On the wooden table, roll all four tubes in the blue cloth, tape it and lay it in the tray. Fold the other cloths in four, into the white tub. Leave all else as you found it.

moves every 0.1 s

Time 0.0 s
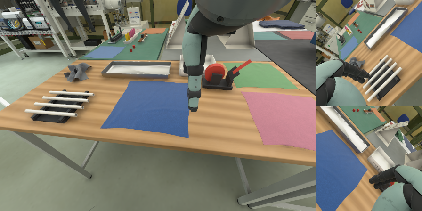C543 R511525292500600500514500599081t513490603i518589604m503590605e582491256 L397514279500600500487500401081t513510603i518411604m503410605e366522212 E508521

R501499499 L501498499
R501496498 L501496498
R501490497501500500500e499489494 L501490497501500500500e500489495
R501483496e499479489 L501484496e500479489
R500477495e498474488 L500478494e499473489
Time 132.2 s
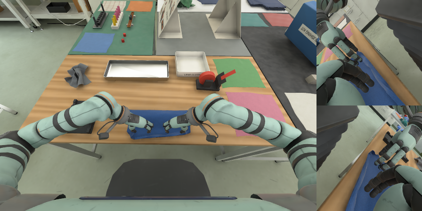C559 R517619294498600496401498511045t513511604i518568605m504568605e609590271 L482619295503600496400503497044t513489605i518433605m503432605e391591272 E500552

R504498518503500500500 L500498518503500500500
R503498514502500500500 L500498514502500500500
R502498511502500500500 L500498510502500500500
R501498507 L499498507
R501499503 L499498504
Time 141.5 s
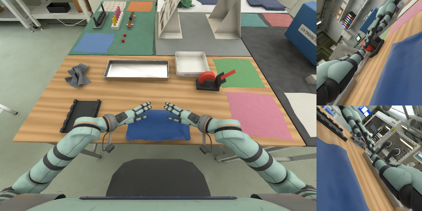C558 R521618305470592526431460560026t549586563i522621582m504627587e606607235 L477618306532591525429541443025t546412562i523380581m504371585e394608235 E500552

R500501499t496502500 L500501499
R500504498t498501500i500500499 L501504499
R499508497t501500500i500501499 L501508498
R499512497i500500499 L500512497
R500516497 L500516496
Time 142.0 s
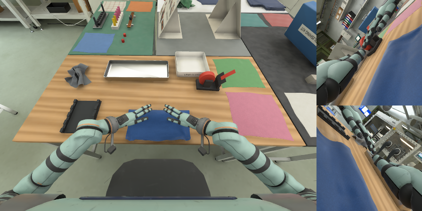C558 R521624304470592526431460560025t548587563i522621581m504629586e605608233 L477624305532591525429541443025t546412562i523380581m504371585e394608233 E500552

R500518496t499500500i500499501 L500518496
R500518496 L500518496
R500517497 L500517497
R500516498 L500516498
R500514498 L500514498
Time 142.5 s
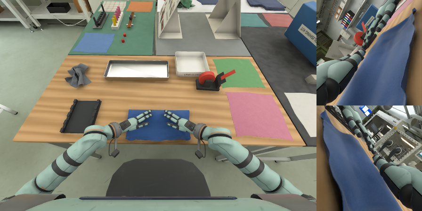C558 R521634303470592526431460560025t546587563i522620582m504629586e604608229 L477634304532591525429541443025t546412562i523380581m504371585e395609229 E500552

R500511498 L500511498
R500509498 L500508498
R500507499 L500507498
R500505499 L500505499
R500502499 L500503499
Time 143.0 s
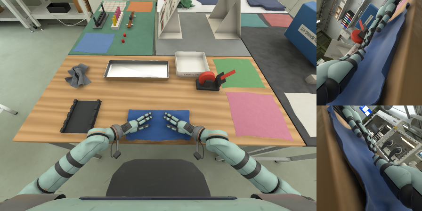C558 R521639303469591527431459560026t546587563i523621580m504630584e604609228 L477638304532591526429541443026t546412562i522379580m504370584e396609228 E500552

R500502499 L500502499m500501502
R500501499500500500500 Li500501502m500502503
Rm500498503 Li500502503m500503504
Ri500498502m500497503 Lm500503503
Li500503504m500504504
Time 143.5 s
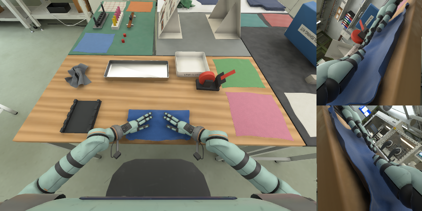C558 R521639303469591527432459560026t547587563i522621580m504630584e604609227 L477639304532591526429541443026t546412562i522378580m504369583e396609228 E500552

Ri500498503m500497503 Lm500505505
Ri500498503m500497504 Li500503504
Ri500497503 Li500504504m500505506
Ri500498502m500496504
Ri500497502m500496504 Li501503503m500505506
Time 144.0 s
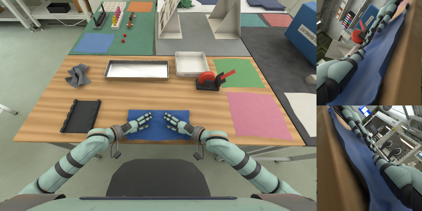C558 R521639303468591527432458560026t547587563i522621581m504630585e604609227 L477639304533591526429542443025t546412562i522379581m504370584e395609228 E500552

Li501503503
R500501501i500498502 L500501501m499506506
R500501503m499496504 L500501503
R501500505i500498503m499496505 L500501505i500503503m499506507
R501500507 L499501507i500503503
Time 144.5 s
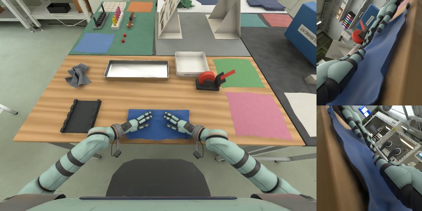C558 R521639305468591528432458560025t547587563i523620581m504629585e604609229 L477638306533591526429542443025t546412562i523380581m504370585e395609229 E500552

R500501509m499496505e496503506 L499501508
R500501509e496503507 L500502509
R501501509 L500502509m499506506
R501501510i499497503 L500501509
R501501510m500496504 L500501510m499506506
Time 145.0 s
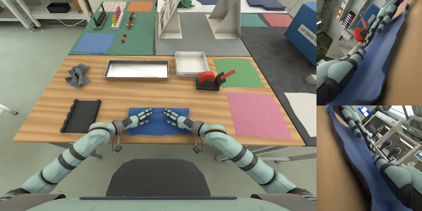C558 R521639309468591527432458560025t547587563i522620582m504629585e603609233 L478638310533591526429542443024t546412562i523380581m504371585e396609234 E500552

R501501509m500496504 L500502510
R500501509 L500502509
R500501509 L500501509i499502503
R501501509i499498503 L500501509
R501501509m500496504 L500502509
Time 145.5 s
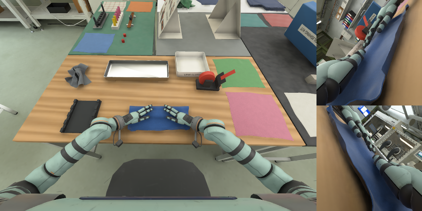C558 R521639314468591527432458560025t547587563i522621580m503628586e603609238 L478638315533591526429542443024t546412562i523379581m503372586e396609239 E500552

R501501508 L500502508
R500501507 L500501507
R500500505 L500501505
R501500503 L499501504m500504504
R501500502i500497503m500499501
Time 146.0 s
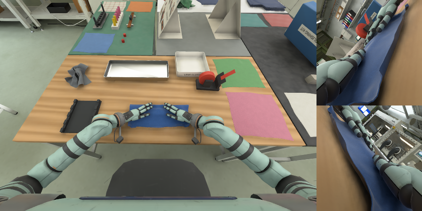C558 R521639318468591527432458560024t547587563i523621581m503626588e603608241 L478639319533591526429542443024t546412562i523379581m503373588e396609242 E500552

R500500502 L500501502m500503503
Rm501500500 L500501501m501502502
Rm501501500 Lm501501502
Rm501501499 Lm501501501
Ri499496504m500501499 Lm500501501
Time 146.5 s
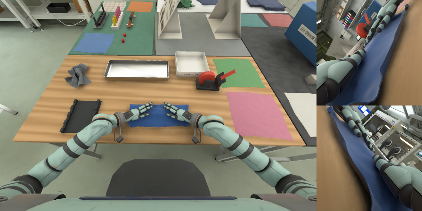C558 R521639318469591527432458560025t547587563i523621581m504628587e603608242 L478638319533591526429542443024t546412562i523379581m504373587e396609242 E500552

Rm500501499 Lm500501501
Li498504503
hold
Ri498496505 Lm500501500
Li498504504
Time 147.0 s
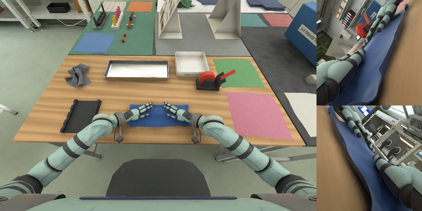C558 R521639318468591527432458560025t547587563i523621581m504629586e603608242 L478639319533591526429542443024t546412562i523380580m504373587e396609242 E500552

Li498504505m501500500
Lm500499500
Lm500499500
hold
hold
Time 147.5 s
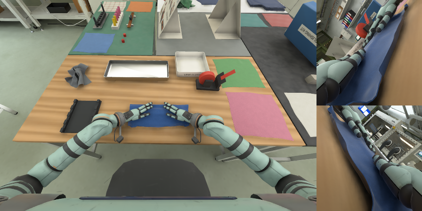C558 R521639318468591527431458560025t547587563i523620582m504629586e603608242 L478639319533591526429542443025t546412562i522380581m504371586e396609243 E500552

L500501500499499501500
hold
L500500501m500501500
R500500501 L500500502
R500500503m500500499 L500501503
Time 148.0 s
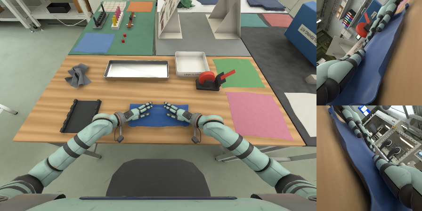C558 R521639318469591527431458560025t547587563i522620582m504629586e603608242 L478639319532591526429542443024t546412562i523380581m504372586e397609243 E500552

R501500505 L500501505
R501500507m500500499 L500500507m500499500
R500500509 L500500509
R500500509 L500500509
R501500509i498496503m500500501 L500500509e504501507
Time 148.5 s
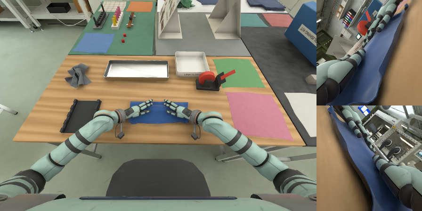C558 R522639322469591527431458560025t547587563i522620582m504629585e603608245 L478639323532591526429542443025t546412562i522380581m504370585e397609246 E500552

R501500509 L500500509m500501500e504501507
R500500508 L500500509m500501501e503500508
R500500509 L500500509e502500508
R501500509i499496504 L499500509e502500508
R501500508i499496505 L499500508
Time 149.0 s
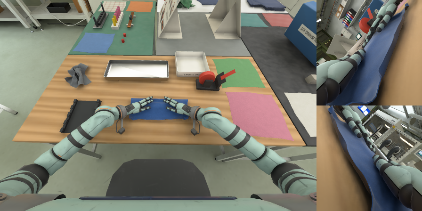C558 R522639327468591527431458560025t547587563i523620581m504629586e603607250 L478639328532591526429541443025t546412562i523380581m504371585e398608250 E500552

R501500508i498497504 L500500508
R501500506i498496505 L500500507
R500500505i498497504 L500500505
R500500504 L500500504
R500500502 Li498503504
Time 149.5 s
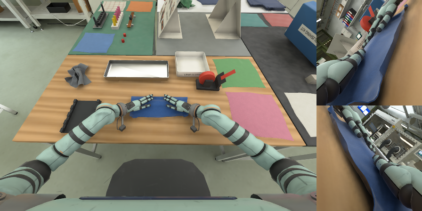C558 R522639330469591527431458560025t547587563i522620582m504629586e603606253 L478638331532591526429541443024t546412562i522380581m504371586e399608253 E500552

R500500501 L499500501
hold
hold
hold
R500497500 L500498501
R500494499 L500494500
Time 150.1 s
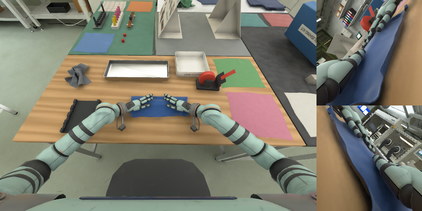C559 R522638330469591527431459560025t547587563i522619583m504629586e603606253 L478638331532591526429541443024t546412562i522380583m504371586e399608253 E500552

R500489497 L500489498
R500485493 L500485494
R500488485i501502498 L500488485i501499498
R500493477i501503497 L500494477i501497497
R500497476 L499497475
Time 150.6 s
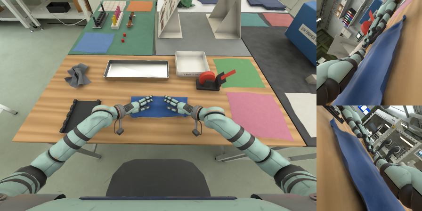C559 R522633322469591527431459560025t547587563i522620582m504629586e604606248 L478633324531591526429541442024t546412562i522380583m504371586e397608248 E500552

R499499478i501501498 L499499477i501498498
R499501483 L500501483i501499499
R500502488 L500502488i501499498
R500503493 L500502493
R500503497i500499500 L500503497
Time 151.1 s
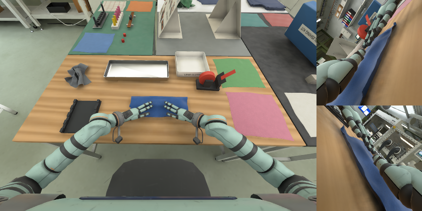C559 R522635316469591527431459560024t547587563i522618584m504629586e605607241 L478635317532591526429541442024t546412562i523380582m504371586e396609241 E500552

L500502499i500499499
Ri500502497
hold
Li500498498
hold
R500499499499500501500 L500498499499500499500
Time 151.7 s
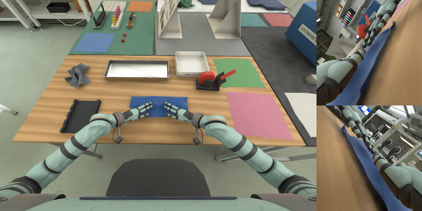C559 R522635316469591527431459560024t547587563i522618585m504629586e605607241 L478635317532591525429540442025t546412562i523379581m504371586e396609241 E500552

R499498499497500502500 L501498499497500498500
R498498498495500504500 L501498498494500496500
R498498498492500507500 L501498498492500494500
R497498498490500508500 L502498498491500493500
R498499498491500507500e503496507 L502499498490500492500
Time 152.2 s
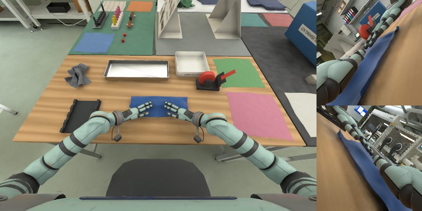C559 R520635315461591516435461565024t547587563i522618585m504629586e606605244 L479635316539591514433539438025t546412562i523379581m504371586e394607244 E500552

R499502498494500505500 L501502498493500495500
R499504499 L501504498
R499504499 L500504498
R499503499 L500503499
R500502499 L500502499
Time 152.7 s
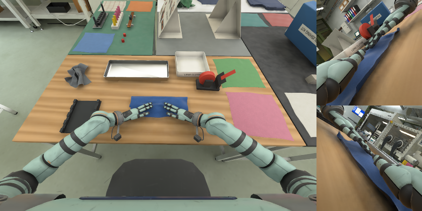C559 R520637314456589511437461567024t547587563i522618585m504629586e606605244 L479637315543590509434538435025t546412562i523379581m504371585e393606245 E500552

R500501499 L500501499
Rm500499500
hold
Ri500499500 Lm500502502
Ri500502497m500499502
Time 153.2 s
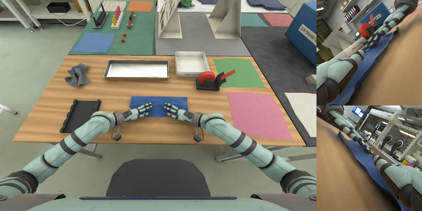C559 R520637314456589511437461567024t547587563i522618585m504629584e606605244 L479637315544590509434539435026t546412562i523379581m504370584e393606245 E500552

Lm499503503
R500499500m499498502 L500499500
R500499501m499498502 L500499502e503502501
R500499504m499498502 L500499504
R500499506m500498502 L500499506500500500500m499503503
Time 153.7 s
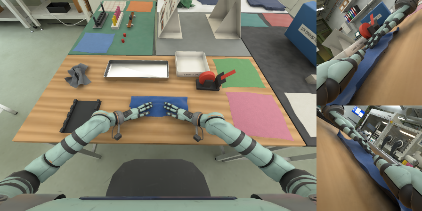C558 R520638316457589511437461567024t547587563i522618585m503629585e606605245 L479637317544590509434539435025t546412562i523379581m504371585e394607245 E500552

R500499507 L500499507
R501499508 L500499508
R501499509 L500500509
R500499509 L500500509
R500499509i500503496m498499502 L500499509
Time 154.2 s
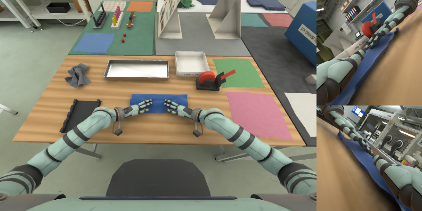C558 R520637320456589511437461567024t547587563i522618585m505629585e606604250 L479637321544589509434539436025t546412562i523379581m505371585e395606250 E500552

R500499509 L500500509m498502503
R500499509i500500499 L501500509
R500499509m498498502 L501500508m497502503
R500499508i501502497 L500499508
R500500508i501504495 L500499509
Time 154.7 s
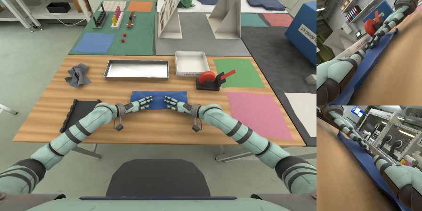C559 R520637326456589511437461567023t547587563i522617586m504629586e606603254 L479637326544589509434539436025t546412562i523379581m504371585e396605254 E500552

R500500509 L500500509m497503503
R501499509i500503496 L501500509
R501499508i500499500m498497503 L500500508
R500499507 L500500507m497504504
R500499506i500502497 L500500506
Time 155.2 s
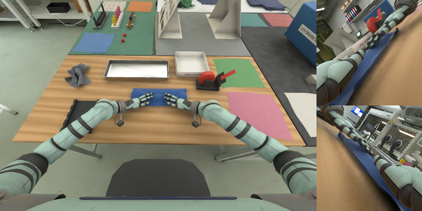C558 R520637330456589511437461567023t547587563i522617586m504629585e605602258 L480637331544589509434539436025t546412562i523379581m504370585e397605258 E500552

R500500505i500504495 L500500505
R500500503i500505494 L500500503m497504505
R500500502i500503495 L500500502
Ri500499500
Ri500499500 Lm497505505
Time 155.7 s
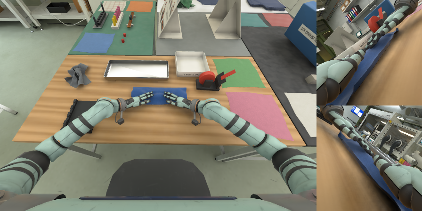C559 R520637332456589511437461567024t547587563i522618584m504629585e605601260 L480637333544589510434539436025t546412562i523379581m504370585e397604259 E500552

Ri500499500
Ri500504495
Ri500505494
R500499499i500505493 L500499500
R500496499i500503496 L500496500m497505505
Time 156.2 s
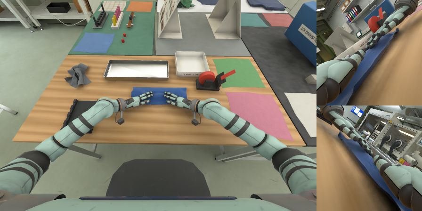C559 R520637332456589511437461567025t547587563i522619583m504629585e605601260 L480637333544589510434539436025t546412562i523379581m504371585e397604259 E500552

R501492500i500499500m498497503 L499492499
R502486501499501499500 L498486500499498501500
R503481501498503498500m500501500 L497482501498497502500
R504482501497506496500i501503496m502502498e497503498 L496483500497494504500m502497498
R506486501497509494500 L495486501496490506500m502496496
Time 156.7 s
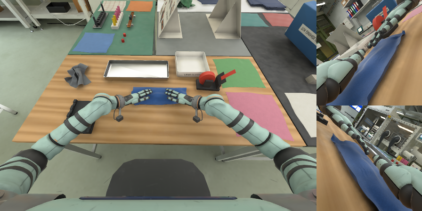C559 R522631332460591510439465571023t547587563i522617586m502629586e605601259 L478631333540591509437535431023t546412562i523379581m501375589e396603260 E500552

R507487502496511494500m501500499 L494487502496489507500m502497496
R508488504496511494500i500503496m500499500 L494488503496489507500
R508488504496511493500m500499500 L494488503496489507500m501500500
R508487504496511493500m500503496 L494488503496488507500m501501500e508503507
R508487504496511493500 L493487503496488507500e509502508
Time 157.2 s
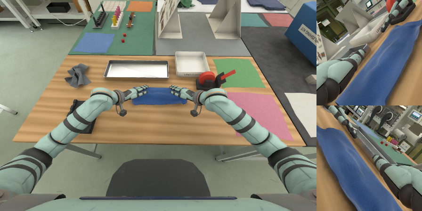C559 R527625335474596510452478585021t547587563i522618585m503624591e602602261 L474625335526596509450521416023t546412562i523379581m504374590e399604262 E500552

R508488503496511493500 L493487503496489507500e508500511
R508487503496511493500 L493488503496489507500m500495494
R508487504496511493500 L494488503496489507500
R508487504496511493500m500499500 L494487503496489507500
R508488503496510493500m500503496 L493488503496489507500
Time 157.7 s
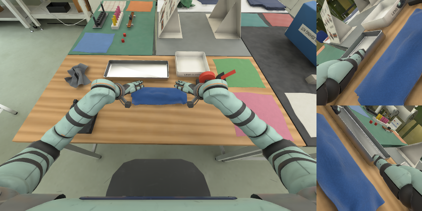C559 R532618337488599506470491595022t547587563i522618585m503626590e599601268 L470618337512599505468509406024t546412562i523379581m504374589e403603269 E500552

R507489503496510494500m500503496 L493489503496489507500m500501500
R506489503497509494500 L495490502497491506500m500498497
R505491503497507495500 L496491502498493505500m500497496
R504493502498506496500i500499500 L496492502498494504500
R503494500499504497500i500502497 L497495501498496503500
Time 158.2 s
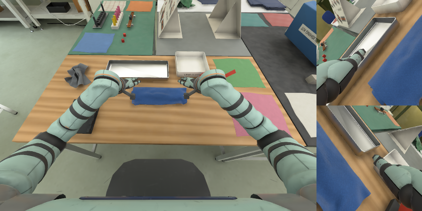C559 R536614339499600501485499599022t547587563i522618585m503626589e596598275 L466614339501600501484501401023t546412562i523379581m504374589e407601275 E500552

R502496499499502499500 L499496499499498501500
L500497499500499501500
Lm500501500
R500499500500500499500 L500499499500500500500m500497496
Lm500497496
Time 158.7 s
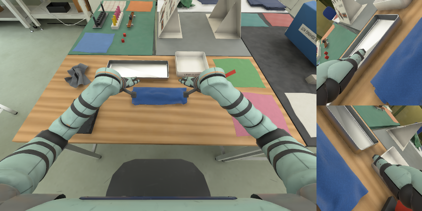C559 R536613339500600500486500599022t547587563i522618585m503626589e596598276 L466613339500600500486500401023t546412562i523379581m504375591e408601277 E500552

hold
Rm500499500 Li500501500
Rm500503496 Lt509507504i499505505m500499499
Rm500503496 Lt520528517i498514513m500506505
Lt513553532i496520516m500519512
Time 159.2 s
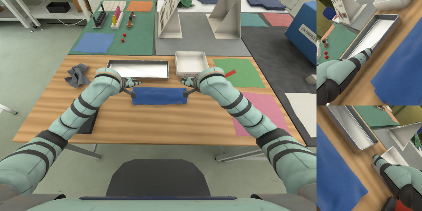C559 R536613339500600500486500599022t547587563i522618585m503626590e596598276 L466613339500600500486500401029t560425571i521390592m504377593e408601276 E500552

Lt484573538i497520513m500531514
Lt451575527i497518509m500530509
Lt456551513
Lt468528501
Ri500499500 Lt487512497
